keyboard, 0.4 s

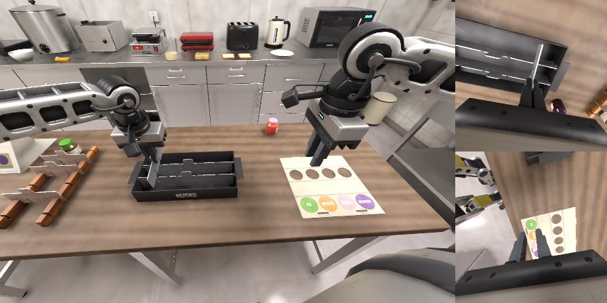R 192 273 265, 0 100 0, -5 0 100, 19. L -217 363 345, 0 99 11, -100 0 -5, 1. Base. Head -20 44. Camera 1335, 0 70 72, 100 0 0

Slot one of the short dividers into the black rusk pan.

L> f13 s5 x1
